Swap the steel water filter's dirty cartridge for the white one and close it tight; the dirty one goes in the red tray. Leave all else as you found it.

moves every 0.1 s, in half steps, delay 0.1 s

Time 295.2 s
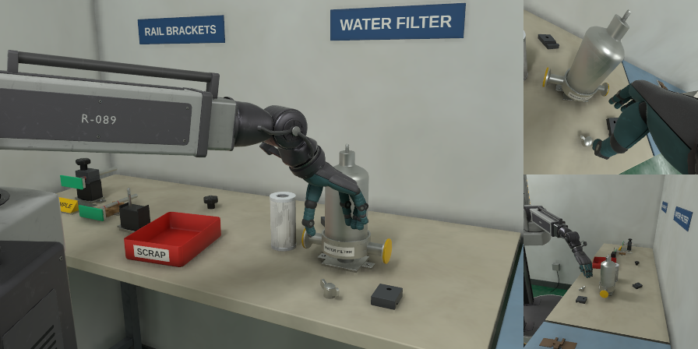C515 R529585490499600504590499543080t515499622i521594622m504594623r487595620l472594603e485530462

R518452548529516510500i500508498m500509500r500509500l500507496
R522460550532518509500
R522466553532518509500r500503499
R520472553531516511500
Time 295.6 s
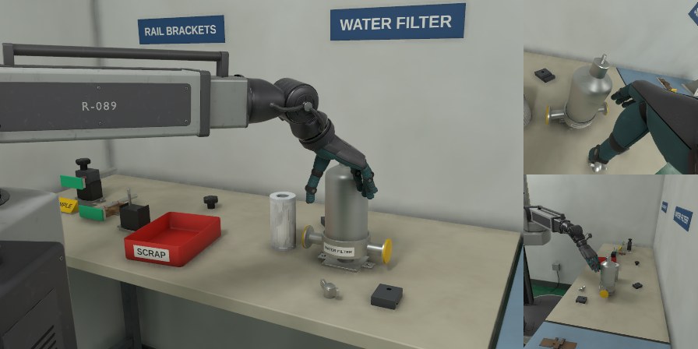C515 R533574501493596526595498532093t515490622i521603619m504604623r487605620l472601598e490524465

R518476552529514510500
R519480555525514508500i501500500
R519490555522512506500
R516510544514506504500
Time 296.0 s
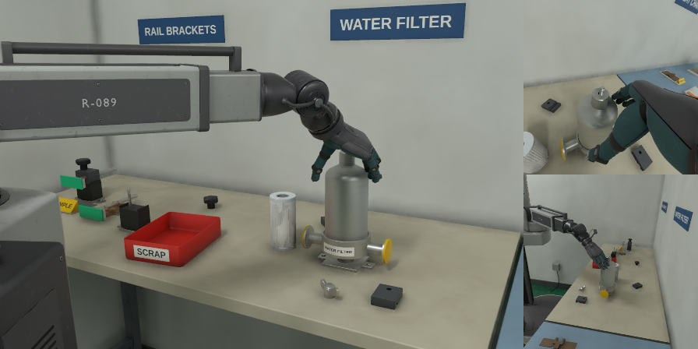C515 R537569513491589545598500520093t515490622i521604619m504605623r487606619l472602598e494524471

R511530532
R505540519
R500538507
R499526502
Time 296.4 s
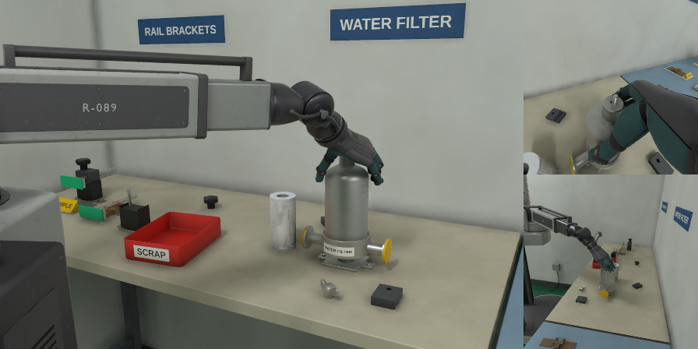C515 R539575519490587549598500519093t515490622i521604619m504605623r487606619l472602598e496531474

hold
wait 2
R499502502t500503500m500497500r500495500l500498501
Rt500507500m500494500r500492500l500495503
R499502502t500510500m500491500r500489500l500493504
